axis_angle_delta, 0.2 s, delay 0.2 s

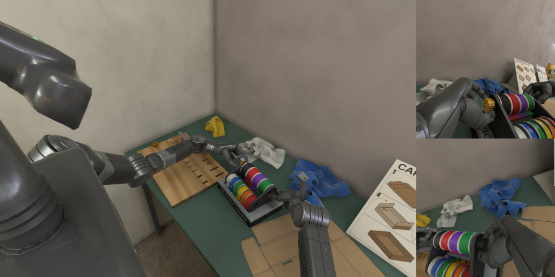R 562 26 100, -7 84 -54, 93 -14 -35, 16, tips 12 24 124, 16 66 125, 7 45 62, -10 43 56, -22 42 50. L 585 219 98, 5 -88 -47, -93 14 -35, 15, tips 18 -26 124, 15 -68 125, 6 -45 62, -10 -43 56, -22 -42 51. Base. Camera 71 -235 741, 48 64 -60, 79 -61 -3

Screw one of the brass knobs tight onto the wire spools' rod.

right position: -0.1 0.0 0.0; rotation: -0.16 -0.98 0.07 5.1; gripper: 2.0; thumb: 0.0 -0.2 0.0; index: 0.1 0.3 0.0; middle: 0.0 -0.1 0.1; ring: 0.0 0.0 0.0; little: 0.1 -0.1 0.0
left position: 0.0 0.0 0.1; rotation: 0.17 0.99 0.03 5.0; gripper: 1.9; thumb: 0.0 0.3 0.0; index: 0.0 -0.4 0.0; middle: 0.0 0.1 0.1; ring: 0.0 0.0 0.0; little: 0.0 0.0 0.0
base: 0.0 0.0 0.0
